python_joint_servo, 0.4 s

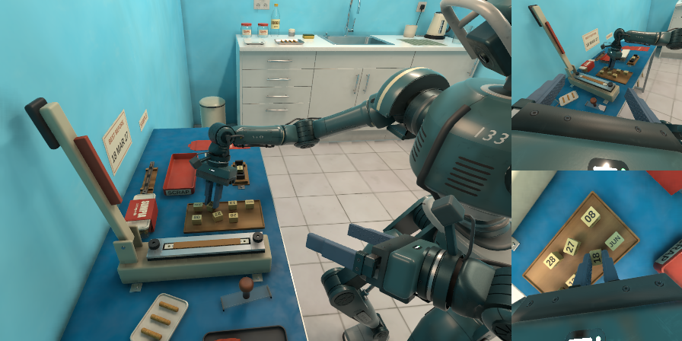R joints 46 37 -32 76 -119 87 -32, 577 -288 774, 22 26 -94, 75 -66 -1, 19. L joints 19 49 -7 135 -96 53 -35, 419 124 1013, 50 -83 -25, -83 -39 -39, 110. Torso joints 299. Camera 619 391 1333, -21 -81 -55, -97 24 2
right.servo_j([0.803, 0.654, -0.567, 1.328, -2.077, 1.515, -0.556])
right.gripper.move(0.019)
left.servo_j([0.335, 0.854, -0.115, 2.348, -1.674, 0.923, -0.618])
left.gripper.move(0.110)
torso.move(0.299)

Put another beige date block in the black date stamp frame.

right.servo_j([0.878, 0.693, -0.544, 1.423, -2.054, 1.629, -0.403])
right.gripper.move(0.000)
